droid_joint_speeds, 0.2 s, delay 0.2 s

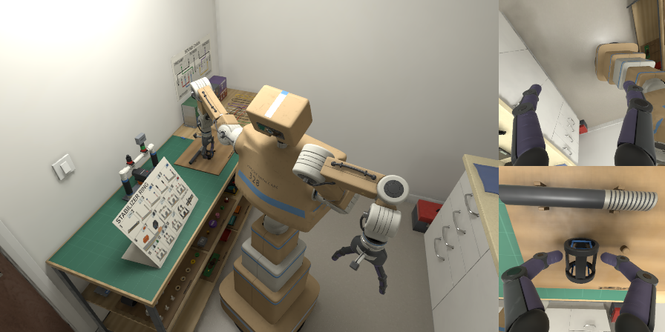R joints 24 119 -129 102 12 15 -129, -105 -628 41, 0 1 -100, -92 -40 0, 56, tips 0 -37 135, 0 36 136. L joints 143 -13 81 114 84 55 -108, 223 453 385, 0 0 -100, 0 -100 0, 126, tips 0 75 146, 0 -74 147. Torso joints 525. Base. Camera 766 531 1164, -56 -52 -65, -69 72 1

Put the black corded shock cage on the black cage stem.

[0.00, 0.00, 0.00, 0.00, 0.00, 0.00, 0.00, 0.65, 0.000, 0.008, -0.007, 0.000, -0.009, -0.003, 0.00, 0.00, 0.00, 0.00, 0.00, 0.00, 0.00, 0.00, 0.000, 0.000, 0.000, 0.000, 0.000, 0.000, 0.000, 0.000, 0.000, 0.00]
